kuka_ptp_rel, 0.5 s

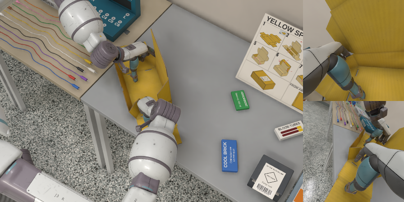R joints 88 51 -76 105 96 -58 -45, 635 -116 28, 1 -1 -100, 0 100 -1, 61, tips 22 3 153, 22 113 154, 8 54 93. L joints 105 44 -106 117 19 -82 120, 731 137 37, 31 -7 -95, -86 -45 -25, 83, tips 24 17 150, 22 -119 155, 8 -54 93. Torso joints 451. Base. Camera 326 -899 1483, 21 50 -84, 92 -39 0

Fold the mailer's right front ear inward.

R: PTP_REL {A1 0.03, A2 -0.02, A3 0.06, A4 -0.19, A5 0.12, A6 -0.10, A7 -0.18}
R: GRIP(59.7)
R: SET_thumb({thumb_x 0.0, thumb_y 1.4, thumb_z 0.0})
R: SET_index({index_x -0.2, index_y -1.0, index_z 0.3})
L: GRIP(65.6)
L: SET_thumb({thumb_x -1.5, thumb_y -5.3, thumb_z 2.0})
L: SET_index({index_x -0.6, index_y -1.1, index_z -0.2})
L: SET_middle({middle_x 1.1, middle_y -0.7, middle_z 0.5})
